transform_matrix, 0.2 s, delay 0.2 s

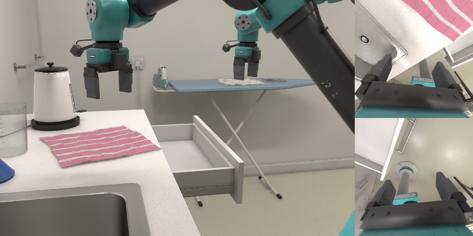R 609 -288 1109, 0 0 -100, 0 -100 0, 94. L 669 315 1130, 0 0 -100, 0 -100 0, 94. Camera -2 897 1289, 60 -76 -26, -79 -62 0
right matrix: 1.000 0.000 0.000 0.609 0.000 -1.000 0.000 -0.288 0.000 0.000 -1.000 1.109; gripper: 0.094
left matrix: 1.000 0.000 0.000 0.669 0.000 -1.000 -0.001 0.315 0.000 0.001 -1.000 1.130; gripper: 0.094

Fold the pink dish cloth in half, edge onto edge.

right matrix: 0.999 0.034 0.000 0.611 0.034 -0.999 0.000 -0.278 0.000 0.000 -1.000 1.106; gripper: 0.086
left matrix: 0.999 0.043 0.000 0.674 0.043 -0.999 -0.001 0.317 0.000 0.001 -1.000 1.125; gripper: 0.085
